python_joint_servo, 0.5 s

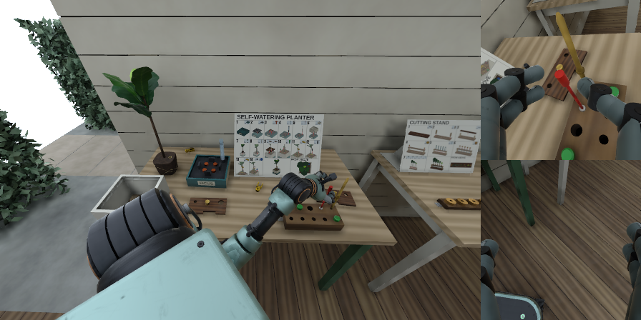R joints -57 12 137 0 -28 91, 306 -245 844, 78 7 -63, 17 -98 10, 126, tips 0 -75 146, 12 74 147, -12 74 147. L joints 10 2 116 7 -65 60, 631 229 1008, 87 -8 -49, -30 -87 -39, 33, tips 0 26 145, 12 -25 147, -12 -25 147. Torso joints 723. Base. Head 53 39. Camera 102 69 1498, 46 63 -63, 80 -59 0
right.servo_j([-1.001, 0.216, 2.392, -0.004, -0.492, 1.590])
right.gripper.move(0.126)
right.move_thumb(0.000, -0.075, 0.146)
right.move_index(0.012, 0.074, 0.147)
right.move_middle(-0.012, 0.074, 0.147)
left.servo_j([0.168, 0.043, 2.024, 0.117, -1.129, 1.049])
left.gripper.move(0.033)
left.move_thumb(0.000, 0.026, 0.145)
left.move_index(0.012, -0.025, 0.147)
left.move_middle(-0.012, -0.025, 0.147)
torso.move(0.723)
base.move(0.000, 0.000, 0.000)
head.move(0.934, 0.679)

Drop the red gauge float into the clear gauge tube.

left.servo_j([0.181, 0.044, 1.995, 0.124, -1.115, 1.042])
left.move_middle(-0.012, -0.024, 0.146)
